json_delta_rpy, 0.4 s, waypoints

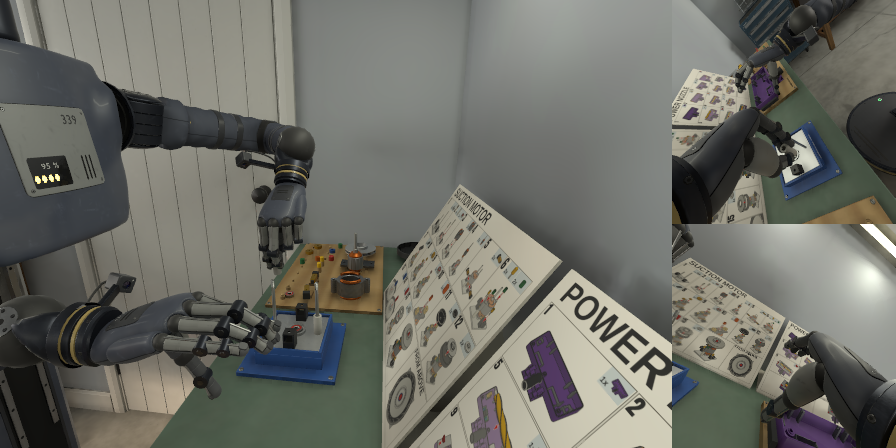R 414 -124 126, 76 11 -64, 65 -3 76, 96, tips 15 -12 123, 21 106 124, 4 106 125, -13 107 122, -28 104 102. L 386 113 147, 0 -2 -100, 2 100 -2, 5, tips 15 -34 124, 24 -54 126, 6 -54 125, -10 -43 56, -22 -42 51. Base. Camera 561 -421 372, -12 95 -28, 99 12 -1

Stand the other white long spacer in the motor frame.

{"right": {"position": {"x": 0.0, "y": -0.1, "z": 0.2}, "thumb": {"thumb_x": 0.0, "thumb_y": 0.1, "thumb_z": 0.0}, "index": {"index_x": 0.0, "index_y": -0.1, "index_z": 0.0}, "middle": {"middle_x": 0.0, "middle_y": -0.1, "middle_z": 0.0}, "ring": {"ring_x": 0.0, "ring_y": -0.1, "ring_z": 0.0}, "little": {"little_x": 0.0, "little_y": -0.1, "little_z": 0.0}}, "left": {"position": {"x": 3.2, "y": -35.1, "z": 12.9}, "rotation": {"roll": -0.7, "pitch": 0.0, "yaw": 0.0}, "grip": 0.00, "thumb": {"thumb_x": 2.5, "thumb_y": -9.3, "thumb_z": -2.8}, "index": {"index_x": -1.9, "index_y": 7.1, "index_z": -2.8}, "middle": {"middle_x": 0.4, "middle_y": 3.6, "middle_z": -1.6}, "ring": {"ring_x": 0.0, "ring_y": -1.0, "ring_z": -0.3}, "little": {"little_x": 0.5, "little_y": 0.5, "little_z": 0.8}}}
